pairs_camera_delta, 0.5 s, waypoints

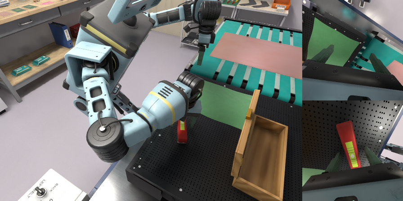R 127 95 726, -1 72 70, -100 -6 6, 70. L 239 -217 858, -1 72 69, 25 -67 70, 110. Base. Camera 594, 1 -72 -69

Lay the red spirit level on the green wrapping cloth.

R: position x=+0 y=+0 z=+0 rotation rx=+0.0 ry=+0.2 rz=-0.1 grip=-40 | L: position x=+0 y=+0 z=+0
